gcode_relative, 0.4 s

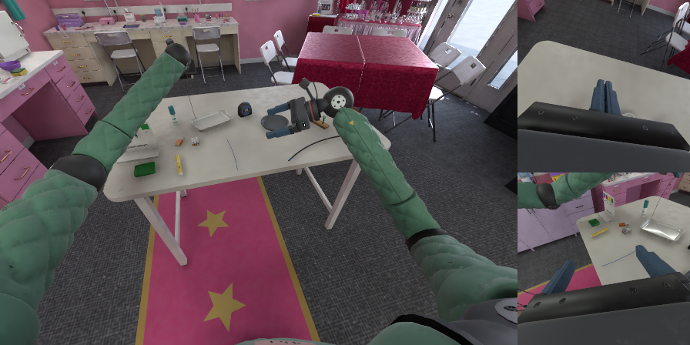R 718 -146 204, 24 89 -38, 97 -21 10, 110. L 1152 168 213, 80 12 -58, 14 -99 0, 2. Camera 145 -15 568, 69 -11 -71, -16 -99 0

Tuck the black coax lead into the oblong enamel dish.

T2 G91 G1 X-0.5 Y-18.7 Z-45.9 A-0.4 B0.7 C-0.5 S0.0
